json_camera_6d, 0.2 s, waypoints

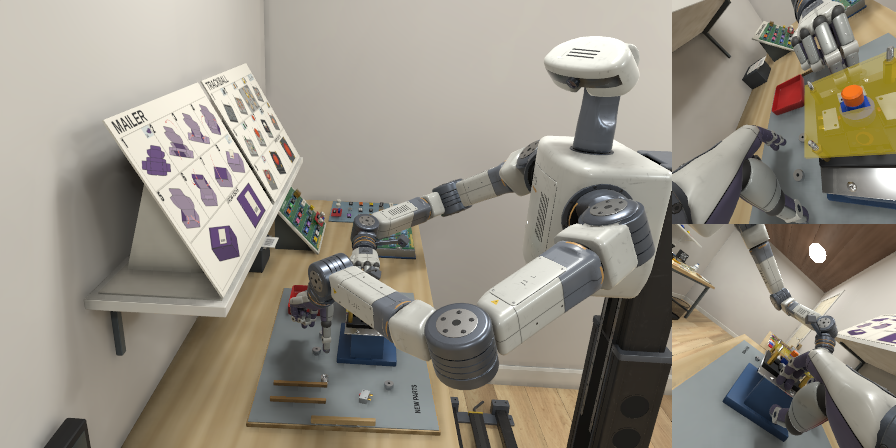R 80 180 1333, -5 96 -26, -1 -26 -97, 28, tips 15 25 124, 24 68 125, 6 69 125, -10 40 66, -22 39 59. L -42 241 1225, -2 93 36, 41 34 -85, 90, tips 15 5 125, 24 -100 126, 6 -100 126, -10 -40 63, -22 -40 56. Base. Camera 1579, 2 -93 -36
{"right": {"position": [0.080, 0.180, 1.333], "rotation": [0.999, 0.047, -0.025, -0.012, -0.261, -0.965], "gripper": 0.028, "thumb": [0.015, 0.025, 0.124], "index": [0.024, 0.068, 0.125], "middle": [0.006, 0.069, 0.125], "ring": [-0.010, 0.040, 0.066], "little": [-0.022, 0.039, 0.059]}, "left": {"position": [-0.042, 0.241, 1.225], "rotation": [0.912, -0.127, 0.391, 0.410, 0.338, -0.847], "gripper": 0.090, "thumb": [0.015, 0.005, 0.125], "index": [0.024, -0.100, 0.126], "middle": [0.006, -0.100, 0.126], "ring": [-0.010, -0.040, 0.063], "little": [-0.022, -0.040, 0.056]}, "base": [0.000, 0.000, 0.000]}

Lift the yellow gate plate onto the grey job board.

{"right": {"position": [0.080, 0.190, 1.339], "rotation": [0.999, 0.037, -0.030, -0.021, -0.239, -0.971], "gripper": 0.013, "thumb": [0.015, 0.025, 0.124], "index": [0.024, 0.068, 0.125], "middle": [0.006, 0.056, 0.122], "ring": [-0.010, 0.040, 0.066], "little": [-0.022, 0.039, 0.059]}, "left": {"position": [-0.041, 0.214, 1.216], "rotation": [0.850, -0.170, 0.498, 0.525, 0.319, -0.789], "gripper": 0.096, "thumb": [0.015, 0.012, 0.123], "index": [0.024, -0.106, 0.124], "middle": [0.006, -0.106, 0.125], "ring": [-0.010, -0.040, 0.065], "little": [-0.021, -0.040, 0.058]}, "base": [0.000, 0.000, 0.000]}
